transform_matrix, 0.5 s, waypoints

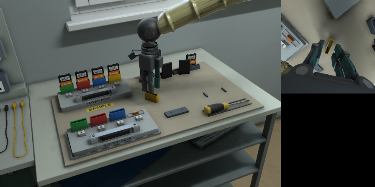R 806 -132 85, 0 1 -100, 30 -95 -1, 34. Base. Camera 71 503 667, 66 -52 -54, -64 -76 -5
matrix: 0.954 0.300 0.002 0.806 0.300 -0.954 0.008 -0.132 0.004 -0.007 -1.000 0.085; gripper: 0.034
base: 0.000 0.000 0.000

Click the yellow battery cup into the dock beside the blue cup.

matrix: 0.969 0.246 0.002 0.806 0.246 -0.969 -0.001 -0.134 0.001 0.001 -1.000 0.076
